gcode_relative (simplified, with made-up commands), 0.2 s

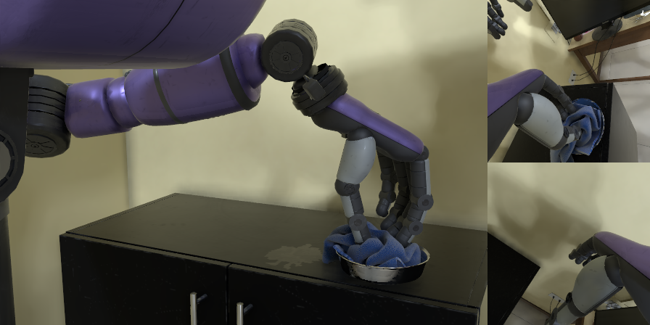R 814 -400 314, 0 0 -100, 100 0 0, 168, tips 26 -19 216, 37 182 218, 7 183 219, -22 184 213, -49 181 180. L 652 -184 71, 0 0 -100, -63 78 0, 36, tips 26 -50 218, 36 -114 219, 7 -110 218, -22 -113 213, -48 -114 191. Camera -237 -410 351, 86 47 -18, 48 -88 -1

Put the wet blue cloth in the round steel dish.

T2 G91 G1 X0.0 Y0.0 Z0.0 A0.0 B0.0 C0.0 S40.3
T2 M100 (thumb) -0.5 -2.5 0.5
T2 M100 (index) -0.1 3.4 1.0
T2 M100 (middle) 0.3 0.7 1.1
